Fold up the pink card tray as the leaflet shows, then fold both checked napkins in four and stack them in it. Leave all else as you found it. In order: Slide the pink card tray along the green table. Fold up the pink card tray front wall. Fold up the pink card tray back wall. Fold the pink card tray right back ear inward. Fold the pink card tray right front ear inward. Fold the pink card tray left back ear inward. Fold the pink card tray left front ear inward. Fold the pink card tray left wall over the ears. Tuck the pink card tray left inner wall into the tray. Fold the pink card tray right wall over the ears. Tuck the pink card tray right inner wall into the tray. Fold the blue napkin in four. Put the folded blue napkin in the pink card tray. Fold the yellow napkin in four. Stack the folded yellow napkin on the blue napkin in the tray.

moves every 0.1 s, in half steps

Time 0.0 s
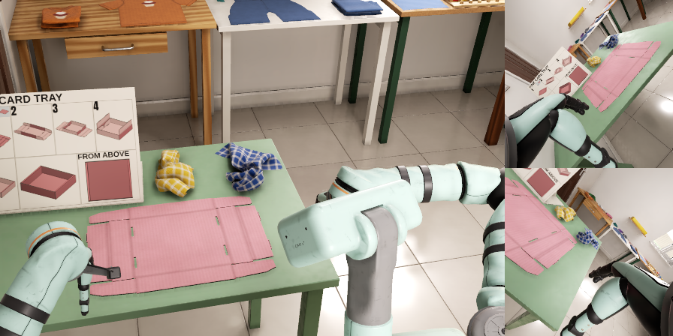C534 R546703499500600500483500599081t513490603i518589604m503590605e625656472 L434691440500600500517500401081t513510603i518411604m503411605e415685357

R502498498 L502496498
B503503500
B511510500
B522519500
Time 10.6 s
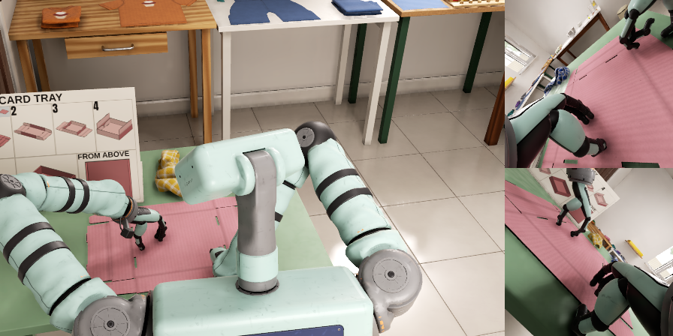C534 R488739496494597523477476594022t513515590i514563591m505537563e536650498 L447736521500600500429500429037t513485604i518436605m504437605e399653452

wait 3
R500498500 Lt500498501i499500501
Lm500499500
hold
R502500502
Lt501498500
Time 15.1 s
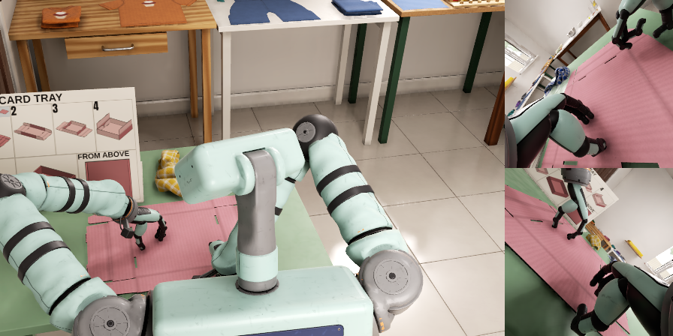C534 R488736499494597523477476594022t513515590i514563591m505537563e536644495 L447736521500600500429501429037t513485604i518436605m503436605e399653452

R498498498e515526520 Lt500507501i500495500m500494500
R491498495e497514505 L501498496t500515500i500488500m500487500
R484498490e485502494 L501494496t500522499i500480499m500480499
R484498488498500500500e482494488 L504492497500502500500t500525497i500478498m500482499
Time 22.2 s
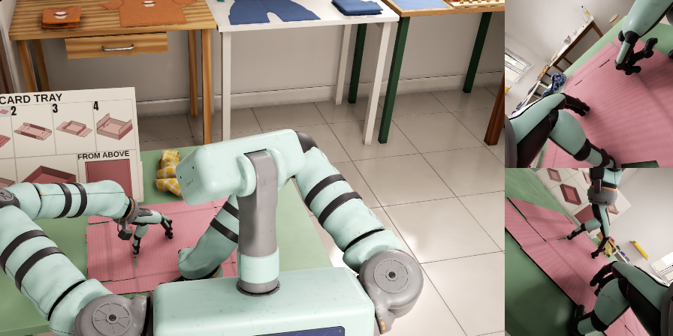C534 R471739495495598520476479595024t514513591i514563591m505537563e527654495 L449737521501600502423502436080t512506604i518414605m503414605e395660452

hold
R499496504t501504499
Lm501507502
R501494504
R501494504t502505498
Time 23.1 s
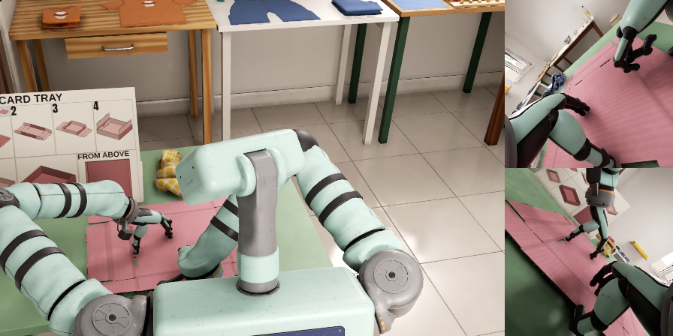C534 R471738495495598520476479595024t515513591i514563591m505537563e527652494 L449737521501600502423502436080t513506604i518414605m503414605e395660452

R499492504t501506497
Rt501506497
Rt498500500
Rt497497502 Lm500507502
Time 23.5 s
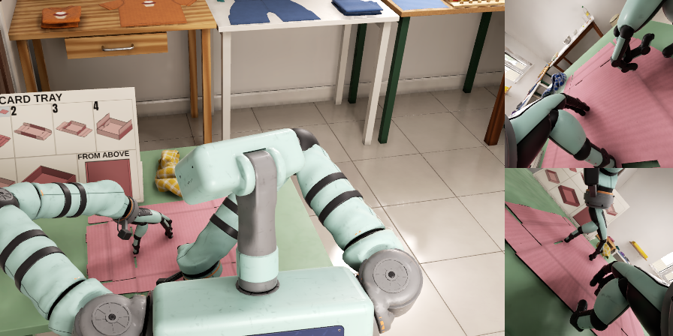C534 R471737496495598520476479595019t516519589i514563591m505537563e528652494 L449737521501600502423502436080t513507604i518414605m504414605e395660452

hold
R514498502502498502500t497493501i499505500
R537496505t499494501e516474498 Lm500508502
R552494509502500502500e520466495
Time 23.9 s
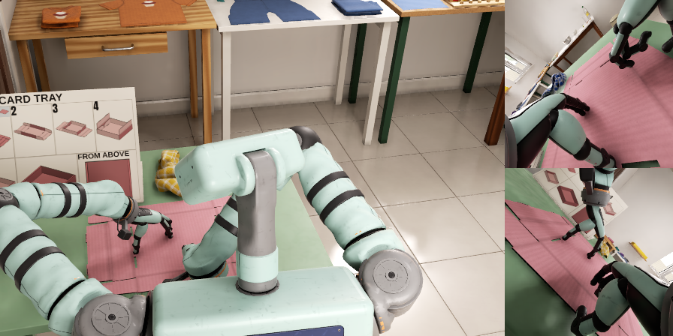C534 R475737496494598521475478594027t513512591i513567591m505537563e529649494 L449737521501600502423502436080t513507604i518414605m504414605e395660452

R556494508504500501500t500498500e525476503 L502514498
R556494510504500501500e529486508
R556494510504500499500e532488510 L500512498
R554494509504500499500 L499512496m500507501
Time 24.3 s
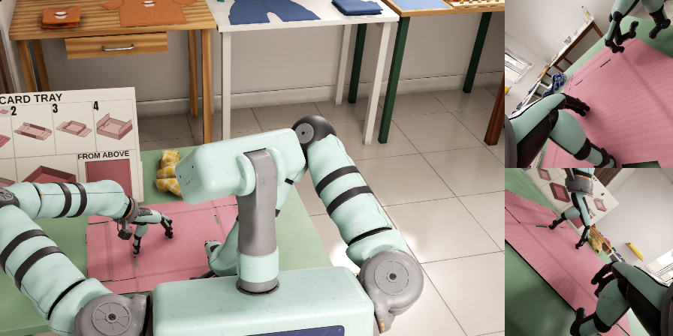C534 R487736498493597524475475593030t513510591i513568591m505537563e536644495 L449737521501600502423502436079t513506604i518414605m504415605e395660452

R554492509504500501500 Lt500496500
R543494506 L499510496
hold
R504498499
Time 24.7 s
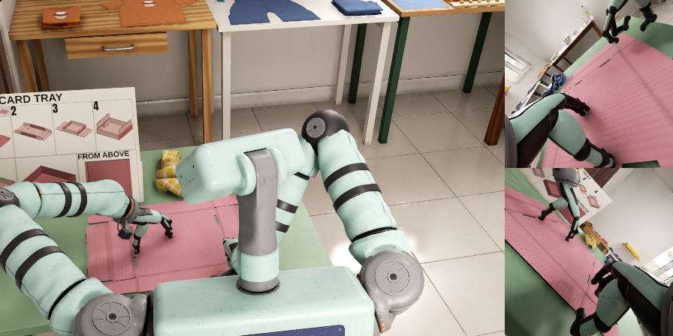C534 R496735500492596526475473593030t513510591i513568591m505537563e541642496 L449737521501600502423502436077t513504604i518414605m503414605e395660451

R500498500
hold
hold
hold
R500500500502500500500e491498495
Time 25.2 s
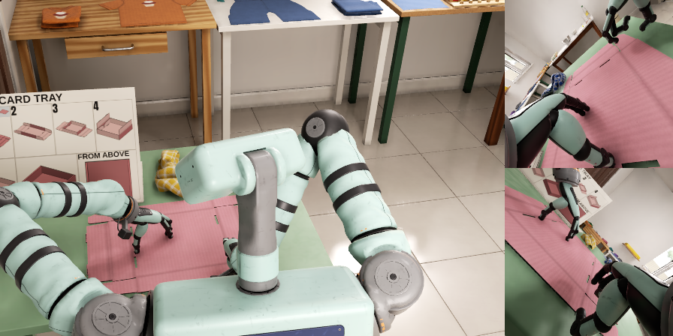C534 R495735500492596526475473593030t513510591i513568591m505537563e541642496 L449737521501600502423502436077t513504604i518414605m503414605e395660452

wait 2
Lm500508501
hold
Lm500509501
hold
B500497500
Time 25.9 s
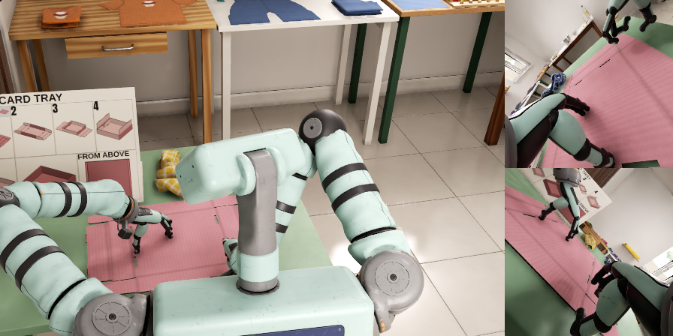C534 R495735500493596527475472593030t513510591i513568591m505537563e539641495 L449737521501600501423501436077t513504604i518414605m503414605e395660452

B498489500
L504510497496500503500 B496477500
B495465500
Lm502500502 B494455500
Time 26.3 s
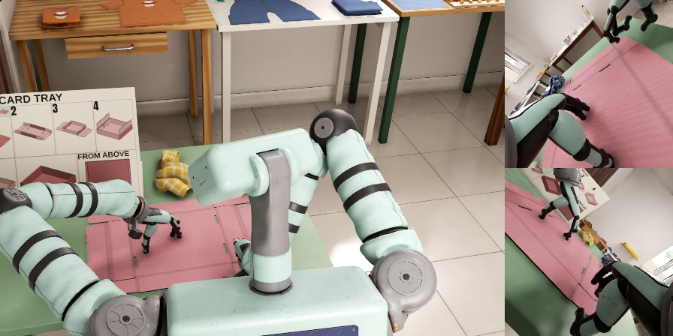C534 R504735500493596527475472593030t513510591i513568591m505537563e549641495 L457737521501600501424501436071t512504604i518414605m502426604e405659452

Lm502493502 B493447499
Lm502489502 B492442499
Lm503485502 B491439500
Lt501500500m503482501 B491439500
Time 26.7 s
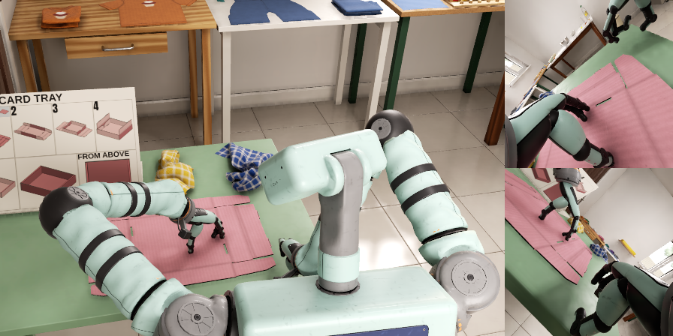C534 R531735501493596527475472593030t513510591i513568591m505537563e575641496 L483737522500600501423501436069t513503604i518414605m503428605e431659453

Lm503480501 B492441500
Lt500502501m502481500 B493446500
R500500502 Lt500504501m502484500 B493454500
B495463500
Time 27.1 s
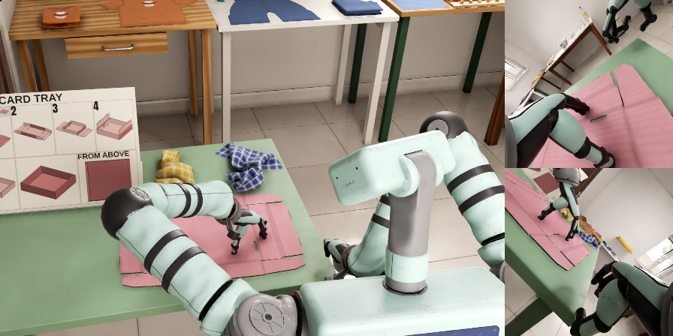C534 R556735501492596527475472593030t513510591i513568591m505537563e599642497 L508737522500600501423501436080t513505605i518414605m504410605e455660453

Lm501494499 B497474500
Lt501501500m500499500 B498486500
Lt501501500m500501500
Lm500504501
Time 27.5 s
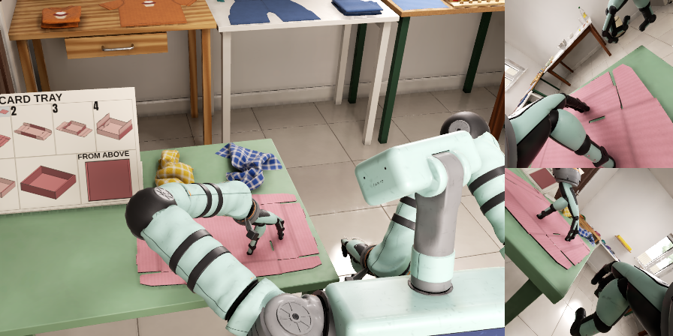C534 R563735502492596527475472593030t513510591i513568591m505537563e606642497 L516737523500600501423501436081t512507604i518414605m504405604e462660453

Lm500506501
Li500501501m499508501
Lm499511502
Lm499512502
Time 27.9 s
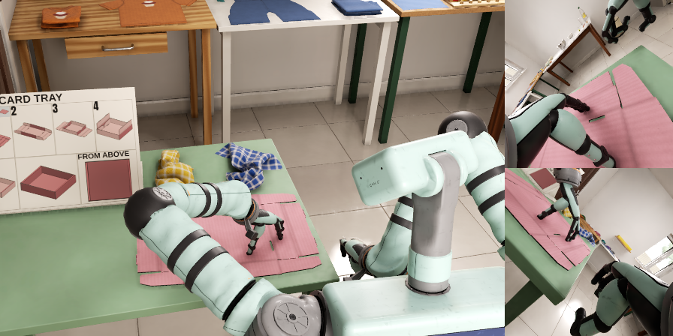C534 R563735502493596527475472593030t513510591i513568591m505537563e606641497 L516737523500600501423501436081t512507604i518414605m504406604e462660454

Lt501496501i500503501m499507502
Lt500489503i500507502m499508502
Lt501482503i500512502m499510502
Lt501481503i500512502
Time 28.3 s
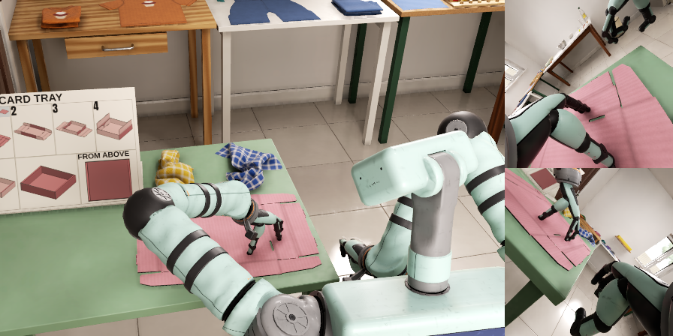C534 R562735502493596527475472593030t513510591i513568591m505537563e606641497 L515737523500600501423501436078t512503605i518418606m504408605e462659454

L500482498500500500500t501486502i500508501
L496456499t500499500i499500500m500503501
L494436499t500515497i500489498m500496500
L491430495t500519496i500486497m500495499
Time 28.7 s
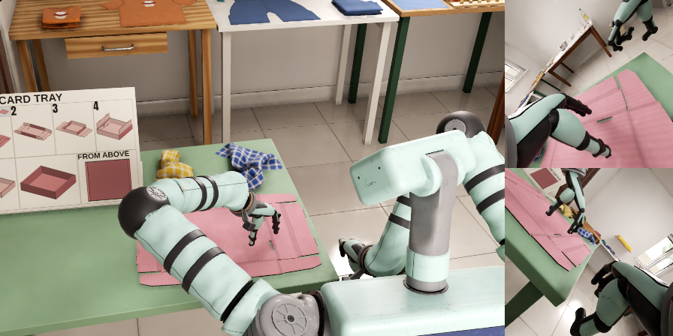C534 R562735502493596527475472593030t513510591i513568591m505537563e606641497 L514729523501600501423501436068t513497606i517420607m503414606e461656450

L495446495m500496499
L499474496
hold
hold
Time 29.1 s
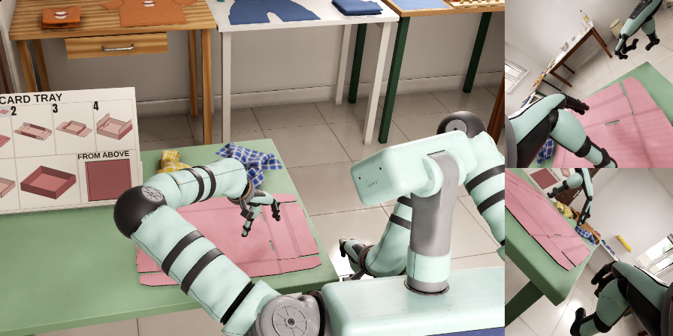C534 R562735502493596527475472593030t513510591i513568591m505537563e606641497 L513722522500600501423501436081t513510603i518412605m503410605e460654448

hold
hold
hold
L504498497
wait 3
L502496498
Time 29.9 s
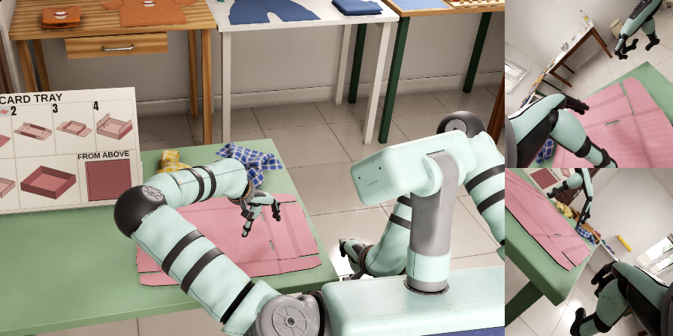C534 R562735502493596527475472593030t513510591i513568591m505537563e606641497 L513722522500600501423501436081t513510603i518412605m503410605e460654448

L494494499500498502500
L478490503503494506500
L462484505503490510500
L446478505504486512500e500480484
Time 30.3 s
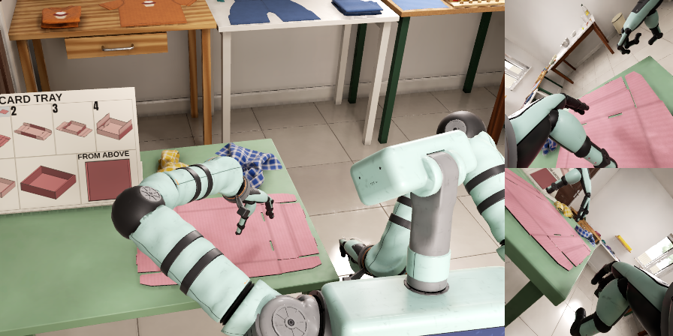C534 R562735502493596527475472593030t513510591i513568591m505537563e606641497 L508720523496600502426499433081t513510603i518412605m503410605e459653446

L430472506504482514500e499474476
L416464504506476515500e496474470
L401458500508472515500e495472462
L390452493508468515500e492476457
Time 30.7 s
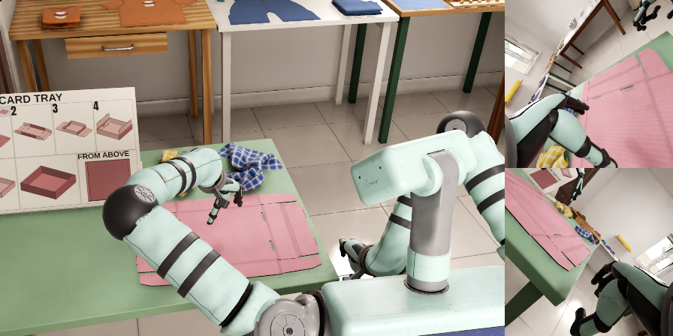C534 R562735502493596527475472593030t513510591i513568591m505537563e606641497 L488713525486599506439496421081t513510603i518412605m503410605e458647438

L381450488508464513500e489484453
L376450481510462511500e489488451
L375456473509460507500e487494447
L380464466508458503500e485504450
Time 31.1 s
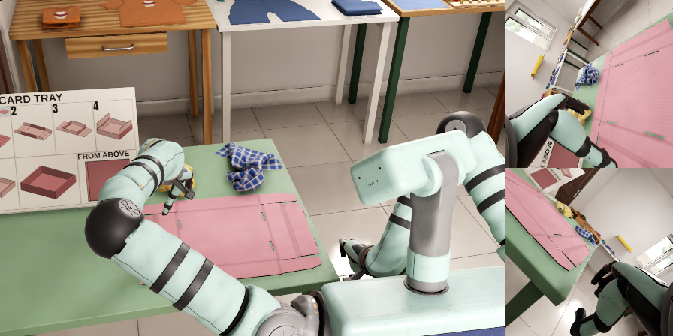C534 R562735502493596527475472593030t513510591i513568591m505537563e606641497 L461704521478597507464499407081t513510603i518412605m503410605e454645425

L386474461508458499500e484512454
L398490460507460495500e482520460
L410504462507462491500e483526466
L427518468505466489500e483532478
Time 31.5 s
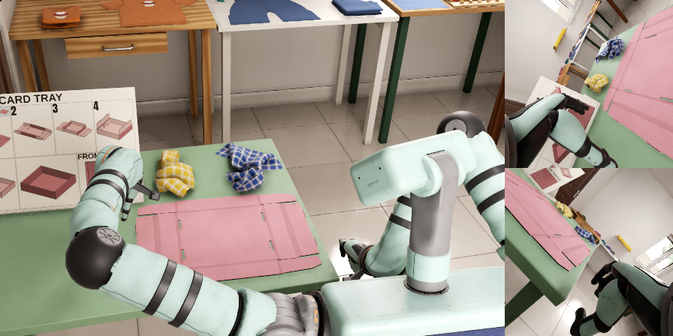C534 R562735502493596527475472593030t513510591i513568591m505537563e606642497 L437702514482598507494506400081t513510603i518412605m503410605e449651415

L446530475502470488500e482538486
L463536483500474486500e481544495
L479542495498480486500e479550507
L493544507498484488500e482550515
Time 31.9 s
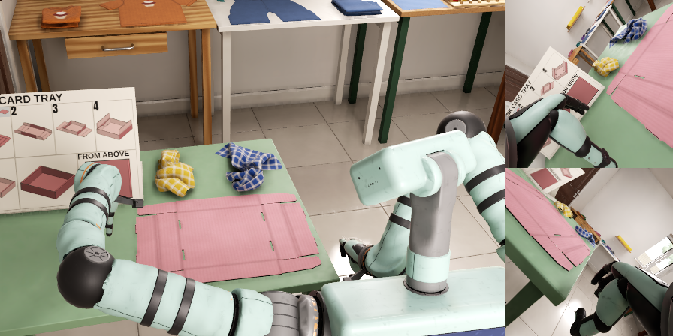C534 R562735502493596527475472593030t513510591i513568591m505537563e606641497 L428710511492600505515506401081t513510603i518412605m503410605e445659414

L504540518499488490500e485544524
L513534520497490492500e490536528
L519528522497494494500e493528535
L521522523497496496500e496520533
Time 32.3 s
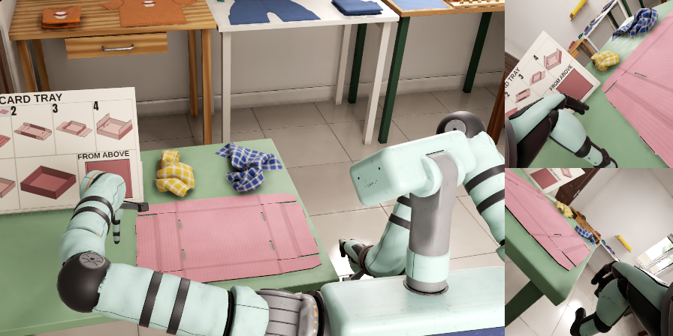C534 R562735502493596527475472593030t513510591i513568591m505537563e606642497 L430719516499600502522502403081t513510603i518412605m503410605e443666419

L519516524498498498500e498516531
L519510520498498498500e500512526
L516506514e499512524
L512502511e500508518
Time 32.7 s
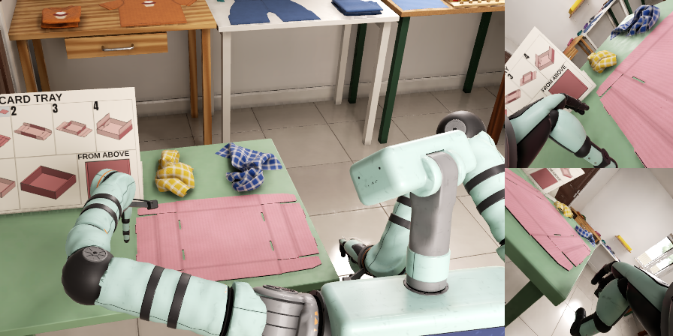C534 R562735502493596527475472593030t513510591i513568591m505537563e606641497 L434723520500600500524500403081t513510603i518412605m503410605e443668424

L507500505500500500500e500506514
Le499506510
L502496498
hold
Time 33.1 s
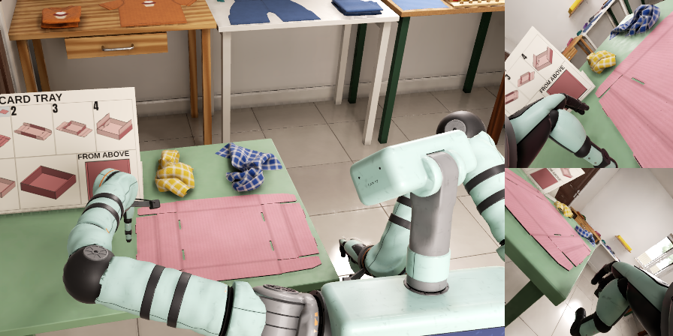C534 R562735502493596527475472593030t513510591i513568591m505537563e606641497 L434723521500600500524500403081t513510603i518412605m503410605e443668425

hold
hold
L504538497
L504576497
L502564500
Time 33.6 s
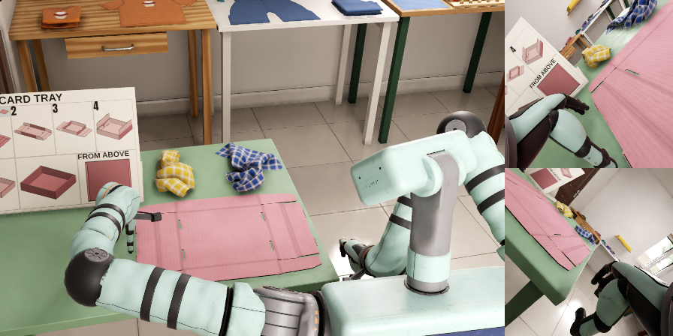C534 R562735502493596527475472593030t513510591i513568591m505537563e606641497 L434734521500600500524500403081t513510603i518412605m503410605e443671427

L500532498
L504510497
hold
hold
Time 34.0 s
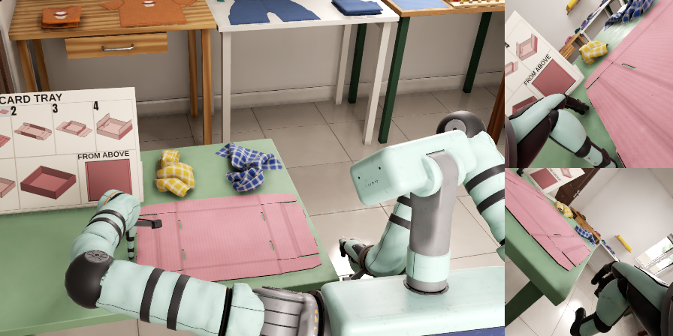C534 R562735502493596527475472593030t513510591i513568591m505537563e606641497 L434737521500600500524500403081t513510603i518412605m503410605e443673427

hold
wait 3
L500494500
hold
hold
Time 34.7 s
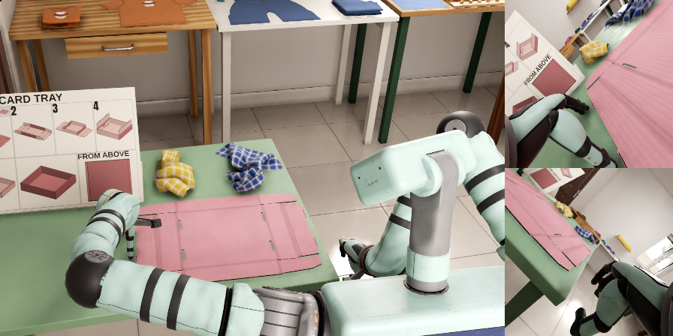C534 R562735502493596527475472593030t513510591i513568591m505537563e606641497 L434737522500600500524500403081t513510603i518412605m503410605e443673427

L504496497
hold
L504498497
L510498499502502502500
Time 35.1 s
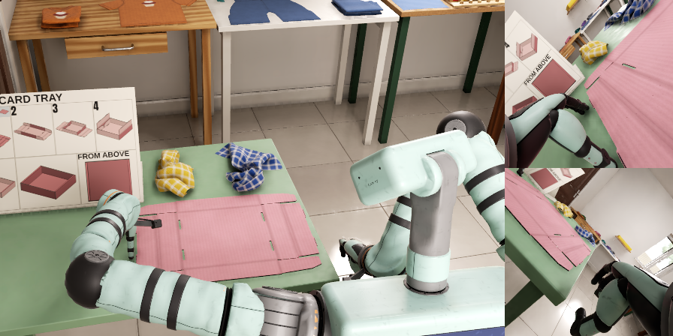C534 R562735502493596527475472593030t513510591i513568591m505537563e606641497 L434737522500600500524500403081t513510603i518412605m503410605e443673427

L516498500
L520498501
L530496500500498500500
L540496500
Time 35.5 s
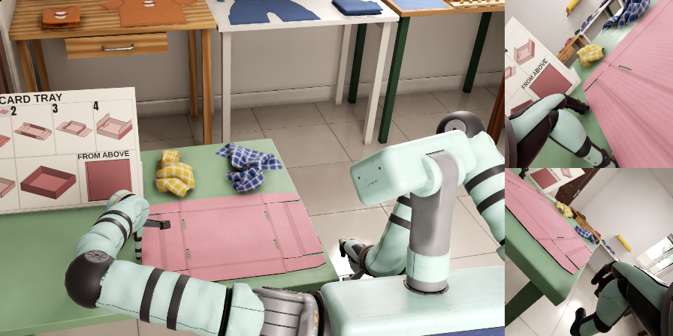C534 R562735502493596527475472593030t513510591i513568591m505537563e606641497 L440737522499600501524501403081t513510603i517412605m503410605e443673427

L547496502500498500500
L549496501
L548496499500498500500
L548496499
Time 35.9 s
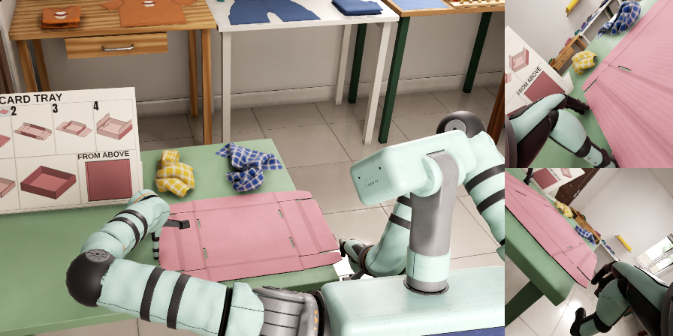C534 R562735502493596527475472593030t513510591i513568591m505537563e606641497 L449737522499600501525501403081t513510603i517412605m503410605e443673428

L549498501500498500500
L549498501e503500520
L546496500500498500500e502502516
L546496500500498500500
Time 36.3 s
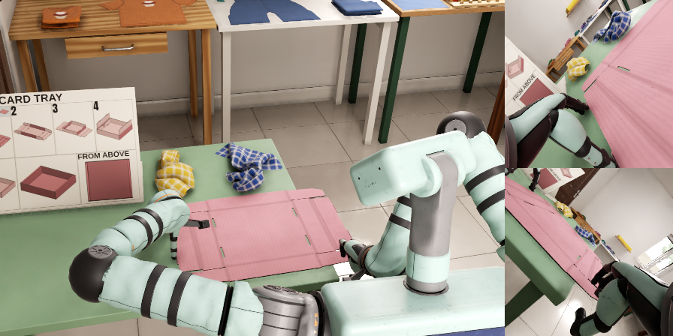C534 R562735502493596527475472593030t513510591i513568591m505537563e606642497 L460737523499600501527502404081t513510603i517412604m503410605e443673431

L549498501500498498500
L549496501i501499500
L540496498500498500500
L528498498i501499500
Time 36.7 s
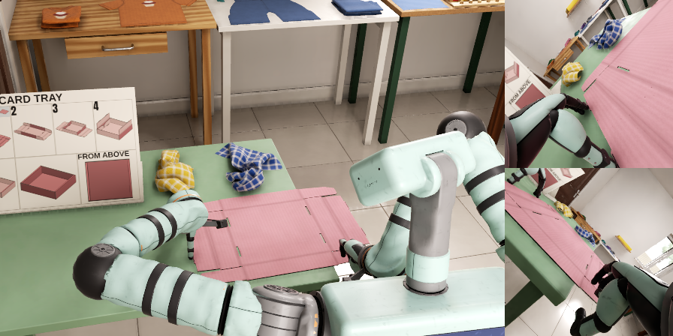C534 R562735502493596527475472593030t513510591i513568591m505537563e606642497 L469737523499600501529502404081t513510603i518411604m503410605e444675434

L522498499
L520498499
L514498500
hold
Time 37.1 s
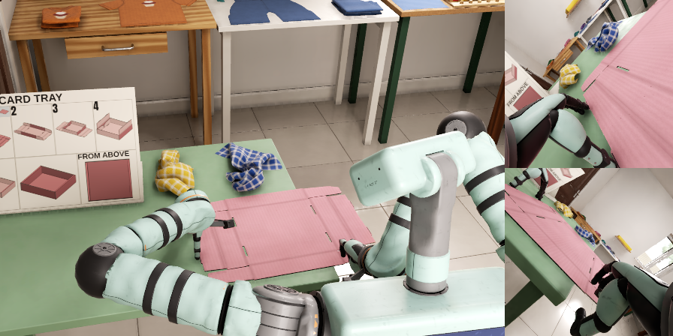C534 R562735502493596527475472593030t513510591i513568591m505537563e606642497 L472737523499600501529502404081t513510603i518410604m503410605e444676436

hold
hold
L500476498498514500500t500495501i500505501m500506500
L500458498496528501500t500485503i500507502m500504501
L516468500498532500500t500474503i499514503m500508501
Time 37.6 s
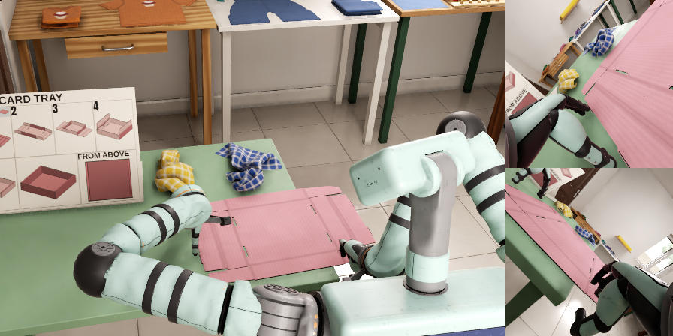C534 R562735502493596527475472593030t513510591i513568591m505537563e606642497 L472733523499600500518500402077t513505605i518417606m503414605e444674434

L538486501500532500500t500501500i500499499m500502500
L547496502500532500500
L547498502500532498500
L547498502500532498500
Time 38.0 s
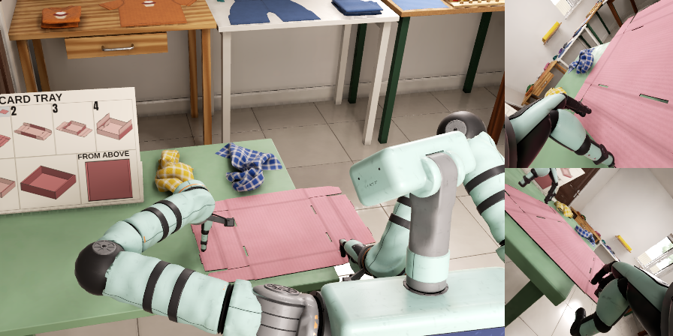C534 R562735502493596527475472593030t513510591i513568591m505537563e606642497 L481732524500600500493500400073t513504605i518420607m503416605e444675436

L547496502500532500500
L546496500500532500500
L547496502500532500500
L547498502500532500500
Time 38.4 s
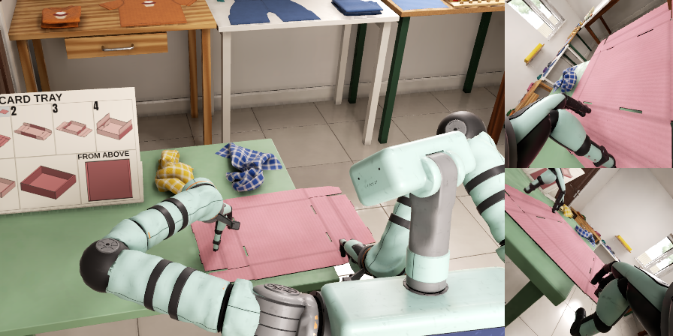C534 R562735502493596527475472593030t513510591i513568591m505537563e606642497 L491732524499600500469500405075t513506605i518420607m503416605e445677440

L545498502500532500500
L547498502500532500500
L547498502500532498500e512510531
L544496500500532498500
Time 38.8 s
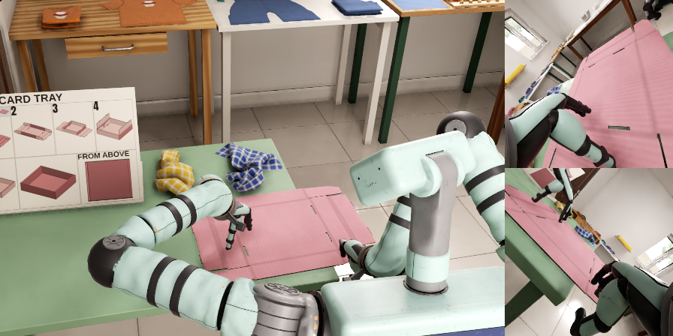C534 R562735502493596527475472593030t513510591i513568591m505537563e606641497 L501733525500600500446500416075t513506605i518420607m503416605e447680445

L546496500500532500500
L547498502500532500500
L547498502500532500500
L547498502500532500500
